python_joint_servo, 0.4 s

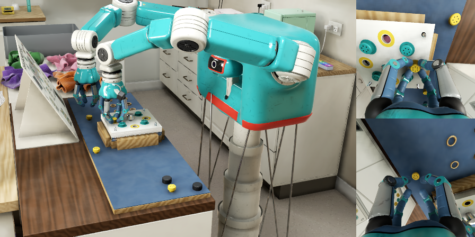R joints 93 47 -89 83 102 -78 -57, 527 -193 82, -1 0 -100, -32 95 0, 29, tips 0 -21 123, 21 0 122, 0 21 122, -21 0 123. L joints 113 15 -110 67 -53 66 106, 486 -23 83, -1 0 -100, 70 71 -1, 19, tips 0 16 123, 17 0 123, 0 -17 123, -16 0 123. Torso joints 447. Base. Camera 847 1300 656, -37 -84 -39, -92 39 3
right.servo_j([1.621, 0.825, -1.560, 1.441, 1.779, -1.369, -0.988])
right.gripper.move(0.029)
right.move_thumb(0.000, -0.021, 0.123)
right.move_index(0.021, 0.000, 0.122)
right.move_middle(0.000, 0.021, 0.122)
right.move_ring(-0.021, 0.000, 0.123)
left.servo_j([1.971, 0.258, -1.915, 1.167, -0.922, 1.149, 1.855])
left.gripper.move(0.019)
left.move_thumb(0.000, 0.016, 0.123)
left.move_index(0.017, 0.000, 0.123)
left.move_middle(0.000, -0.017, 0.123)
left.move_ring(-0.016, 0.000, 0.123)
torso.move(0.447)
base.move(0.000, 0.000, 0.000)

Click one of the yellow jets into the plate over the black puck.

right.servo_j([1.612, 0.819, -1.560, 1.446, 1.770, -1.365, -1.256])
right.gripper.move(0.030)
right.move_thumb(0.000, -0.022, 0.124)
right.move_index(0.021, 0.000, 0.123)
right.move_middle(0.000, 0.022, 0.123)
right.move_ring(-0.021, 0.000, 0.124)
left.servo_j([1.993, 0.271, -1.902, 1.168, -0.910, 1.173, 1.851])
left.gripper.move(0.014)
left.move_thumb(0.000, 0.012, 0.123)
left.move_index(0.014, 0.000, 0.123)
left.move_middle(0.000, -0.015, 0.123)
left.move_ring(-0.014, 0.000, 0.123)
